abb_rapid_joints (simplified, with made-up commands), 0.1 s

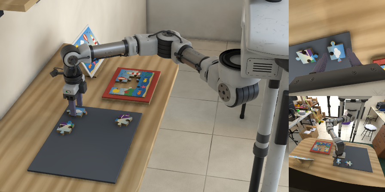R joints 51 91 -90 80 -89 90 33, 826 -113 35, 0 0 -100, -6 -100 0, 59. Torso joints 615. Base. Camera 312 1278 1030, 15 -83 -54, -99 -17 -2
MoveAbsJ [51.0,91.4,-89.8,80.2,-88.7,90.3,32.5], v10, fine, tool0;
g_MoveTo 59.2;
Set_torso [615.3];
Set_base [0.0,0.0,0.0];

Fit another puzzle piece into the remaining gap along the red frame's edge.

MoveAbsJ [51.0,91.0,-90.2,80.2,-89.1,89.8,32.6], v50, fine, tool0;
